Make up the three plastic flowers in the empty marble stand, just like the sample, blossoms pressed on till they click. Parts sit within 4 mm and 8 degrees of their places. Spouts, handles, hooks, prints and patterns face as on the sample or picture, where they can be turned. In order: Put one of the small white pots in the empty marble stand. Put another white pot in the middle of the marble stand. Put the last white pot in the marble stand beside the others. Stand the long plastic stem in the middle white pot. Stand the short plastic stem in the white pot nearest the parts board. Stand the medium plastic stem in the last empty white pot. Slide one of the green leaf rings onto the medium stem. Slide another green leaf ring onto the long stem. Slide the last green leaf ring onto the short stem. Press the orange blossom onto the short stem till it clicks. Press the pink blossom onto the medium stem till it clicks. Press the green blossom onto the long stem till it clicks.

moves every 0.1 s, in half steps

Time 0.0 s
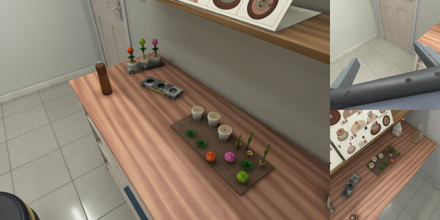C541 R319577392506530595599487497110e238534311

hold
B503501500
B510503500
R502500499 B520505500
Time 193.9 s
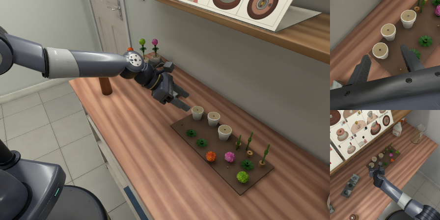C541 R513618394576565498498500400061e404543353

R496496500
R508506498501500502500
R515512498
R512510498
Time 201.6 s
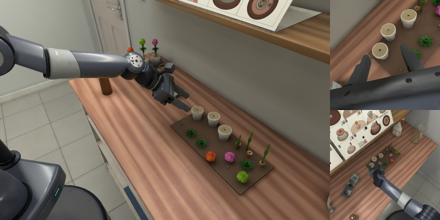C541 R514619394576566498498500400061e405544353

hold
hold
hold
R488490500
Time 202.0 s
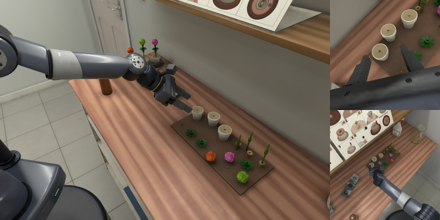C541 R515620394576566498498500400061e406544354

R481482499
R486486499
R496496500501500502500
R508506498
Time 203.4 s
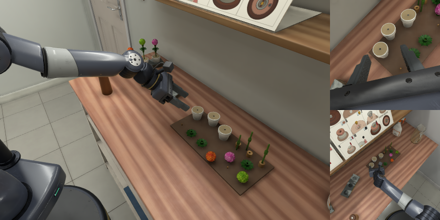C541 R512618394575566499498500400061e403543353

R508506498
R517512497
R512510498
hold
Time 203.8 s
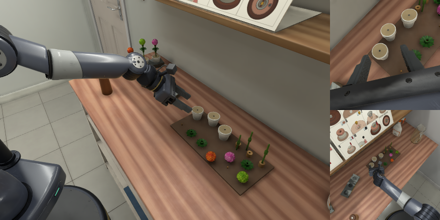C541 R515620394575566498498500400061e406544354

R499498498
hold
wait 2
R488490500
R481482499
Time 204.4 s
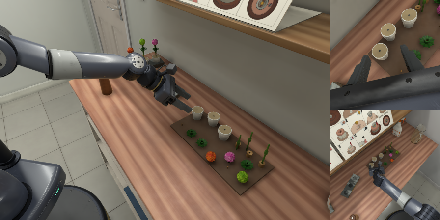C541 R514619394575566498498500400061e405544353

R486486499499500498500
R496496500
R509506500
R515512498
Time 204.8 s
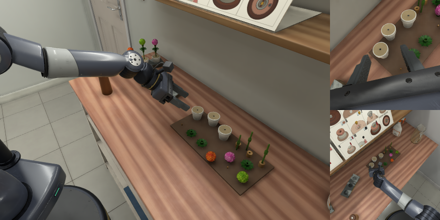C541 R513618394576566498498500400061e404543353

R512510498
R503502498
hold
hold
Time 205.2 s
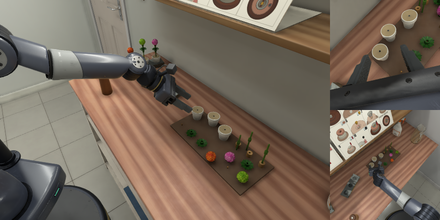C541 R515620394575566498498500400061e406544354

R488490500
R481484499
R486486499
hold
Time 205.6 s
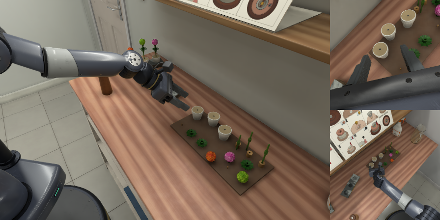C541 R513618394576565498498500400061e403543353

R506506499
R515512498
R512510498
hold
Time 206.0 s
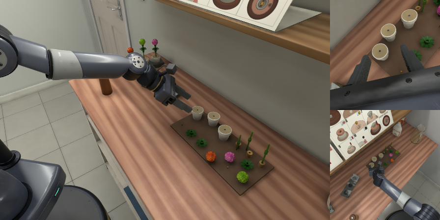C541 R515620394575566498498500400061e406544354

R499498498
hold
R497498499
R488490500
R481484499
R486486499
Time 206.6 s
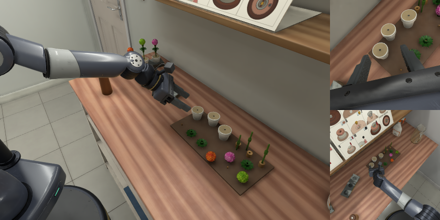C541 R513618394576565498498500400061e404543353

R497496499
R509506500
R515512498
R512510498
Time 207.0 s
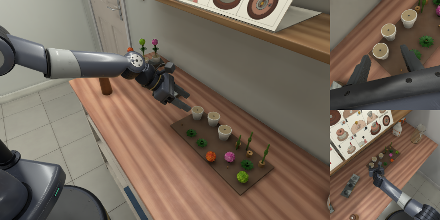C541 R514619394575566498498500400061e405544354

hold
hold
hold
R487490498
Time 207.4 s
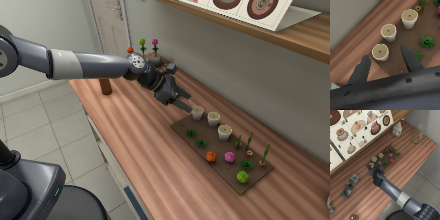C541 R515620394575566498498500400061e406544354

R480484497
R486486499
R496496500
R506506499
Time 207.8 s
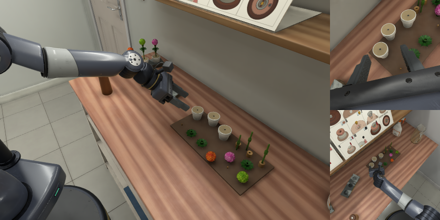C541 R513618394576566498498500400061e403543353

R515512498
R512510498
hold
hold
hold
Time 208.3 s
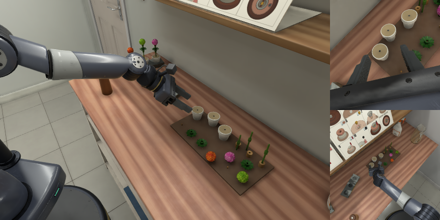C541 R515620394575566498498500400061e406544354

R490490499
R481484499
R486486499
hold
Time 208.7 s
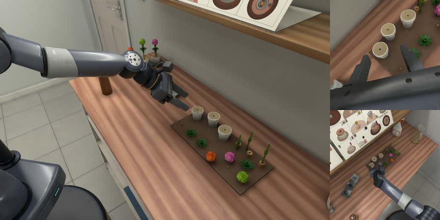C541 R512618394576566498498500400061e403543353

R508506498
R515514498
R512510498
hold
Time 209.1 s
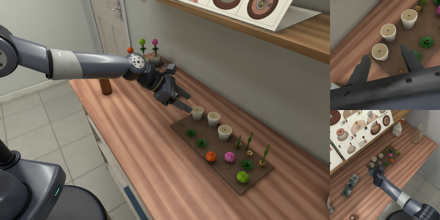C541 R515620394575566498498500400061e406544354

R499498498
hold
R497498499
R488490500
R481484499
R486486499
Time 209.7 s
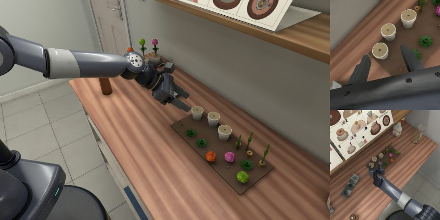C541 R513618394576566498498500400061e404543353

R497496499501500502500
R509506500
R515512498
R511510499
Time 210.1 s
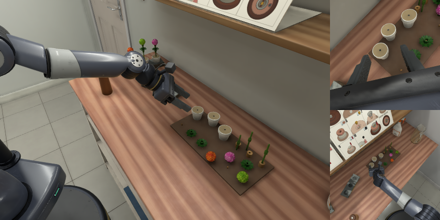C541 R514619394575566498498500400061e405544353

hold
R499498498
hold
R496498497
R490490499
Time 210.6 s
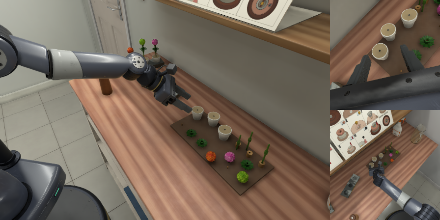C541 R515620394575566498498500400061e406544354

R483484498
R486486499
hold
R506506499
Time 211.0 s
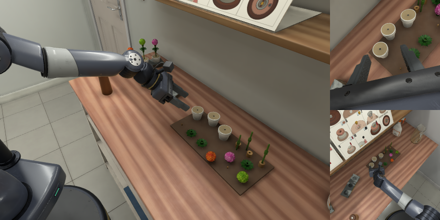C541 R513618394575566498498500400061e404543353

R515514498
R512510498
hold
R499498498
hold
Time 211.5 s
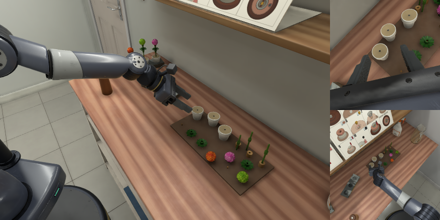C541 R515620394575566498498500400061e406544354

hold
hold
R490490499
R481482499
R484484500501498497500
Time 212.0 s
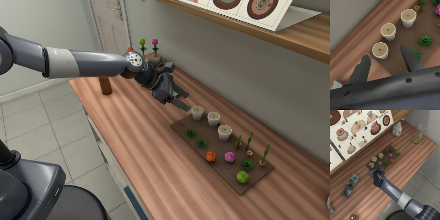C541 R513618394575566499498500400061e404543353

R495496498
R509506500500500500500
R515512498
R511510499
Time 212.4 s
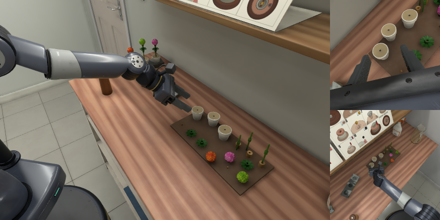C541 R515620394575566499498500400061e405544353

R503502498
hold
hold
R489490497
R481484499
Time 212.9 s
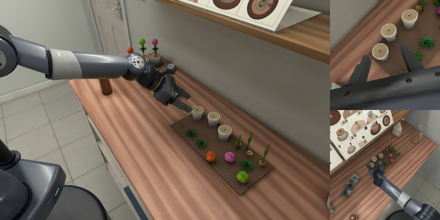C541 R514619394575566499498500400061e405543353

R484486500
R496496500
R508506498
R515512498
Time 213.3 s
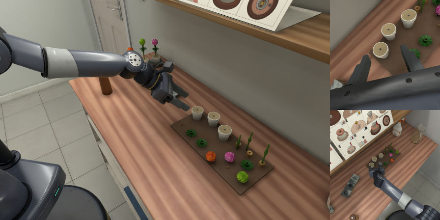C541 R513618394575566499498500400061e404543353

R512510498
hold
hold
hold
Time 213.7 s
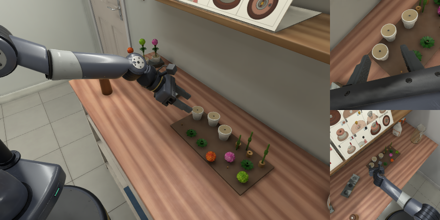C541 R515620394575566499498500400061e406544353

R488490500
R481484499
R486486499
hold
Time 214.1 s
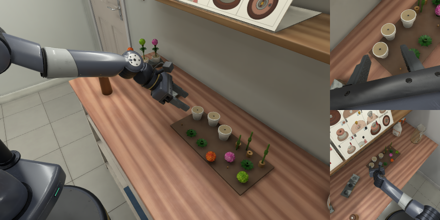C541 R513618394575566499498500400061e403542353

R507506501
R515512498
R512510498
hold
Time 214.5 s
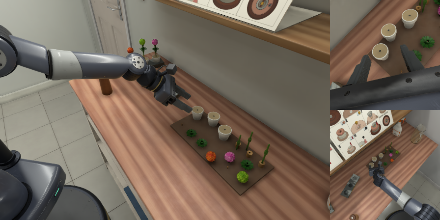C541 R515620394575566499498500400061e406544353

hold
hold
R490490499
R481484499500502500500
R484486500
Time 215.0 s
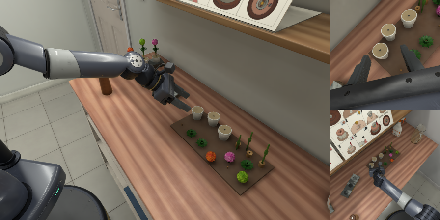C541 R513618394575566498498500400061e404543353

R495496498
R508506498
R515512498
R512510498
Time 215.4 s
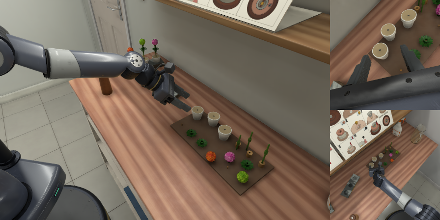C541 R514619394575566498497500400061e405544353

hold
R499498498
hold
R497496499
R488490500
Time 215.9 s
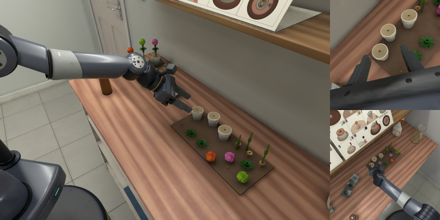C541 R515619394575566498497500400061e406544354

R482484501
R486486499
R495496498
R508506498
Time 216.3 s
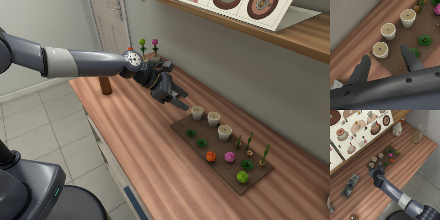C541 R513618394575566498498500400061e403543353

R515512498
R512510498
hold
hold
hold
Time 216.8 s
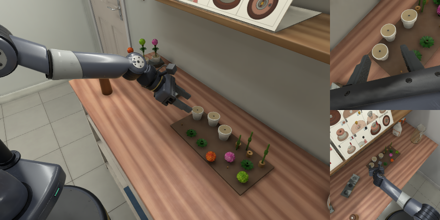C541 R515620394575566498497500400061e406544354

R488490500
R482484501
R486486499
R496498497
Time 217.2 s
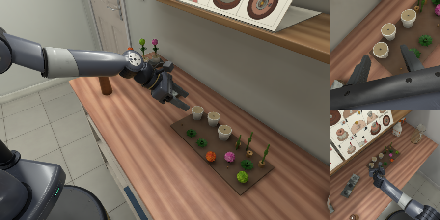C541 R512618394575566498498500400061e403543353

R508506498
R515512498
R511510499
hold
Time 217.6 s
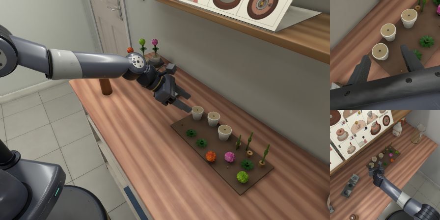C541 R515620394575566498497500400061e406544354

hold
R490490499
R481482499
R486486499500498500500
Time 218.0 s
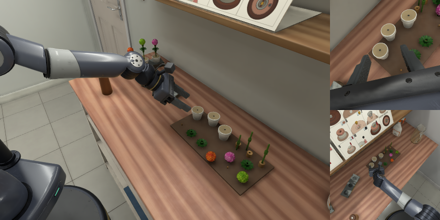C541 R513618394575566498498500400061e404543353

hold
R508506498
R515512498
R512510498
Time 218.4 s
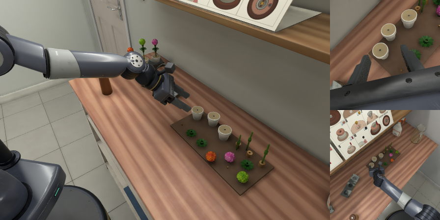C541 R514619394575566499498500400061e405544353

R503502498
hold
hold
R488490500
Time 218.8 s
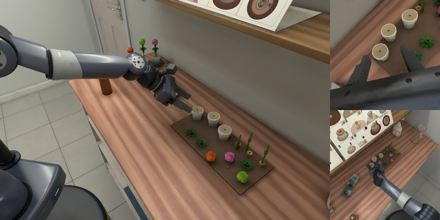C541 R515620394575566499498500400061e406544353

R481484499
R486486499
hold
R507506501
